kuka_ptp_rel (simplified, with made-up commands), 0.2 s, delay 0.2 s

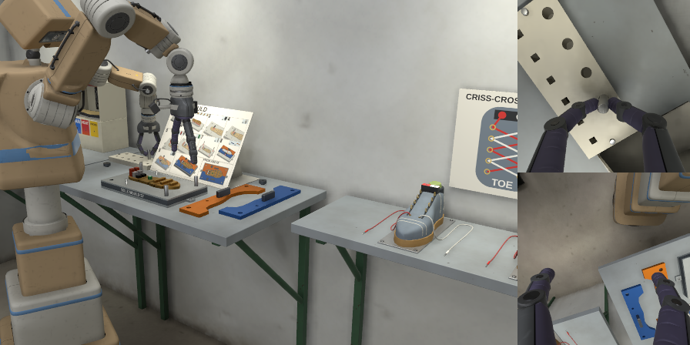R joints -19 145 28 120 -57 40 66, 327 -344 255, 0 0 -100, 0 100 0, 126, tips 0 -74 146, 0 74 147. L joints 99 36 -129 51 -68 14 -78, 481 509 50, 3 21 -98, 99 -10 0, 9, tips 0 13 146, 0 -13 146. Torso joints 527. Base. Camera -139 -1639 593, 45 85 -28, 88 -47 0

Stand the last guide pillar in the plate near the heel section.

R: PTP_REL {A1 0.04, A2 -0.02, A3 0.00, A4 0.05, A5 -0.01, A6 -0.01, A7 0.02}
L: PTP_REL {A1 3.79, A2 2.04, A3 1.78, A4 6.64, A5 -3.46, A6 -2.30, A7 2.85}
L: GRIP(0.0)
